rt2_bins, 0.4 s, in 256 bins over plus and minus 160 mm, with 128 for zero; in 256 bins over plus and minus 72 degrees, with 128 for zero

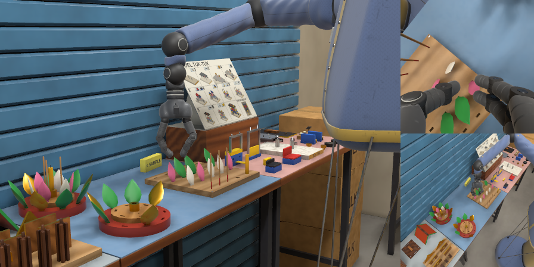R 636 -347 110, -3 15 -99, 98 18 -1, 23, tips 0 -24 177, 15 22 178, -15 22 178. Base. Camera 275 1370 503, 16 -97 -19, -99 -16 -1

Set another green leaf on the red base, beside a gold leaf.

0 130 42 120 115 144 81 217 128 128 128 128 128 128 128 128 128 128 128 128
